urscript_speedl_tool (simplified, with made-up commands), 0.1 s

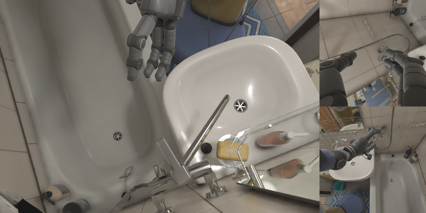R -32 561 201, -24 43 -87, 38 87 32, 77, tips 0 -56 177, 15 43 178, -15 43 178. Camera 1880, -1 98 21, 100 1 0

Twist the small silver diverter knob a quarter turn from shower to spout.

speedl(in_tool([0.025, 0.042, 0.054, -0.16, -0.17, 1.41]), a=5)
rq_move(158)
set_thumb([0.000, 0.029, 0.000])
set_index([0.000, -0.025, 0.000])
set_middle([0.000, -0.025, 0.000])
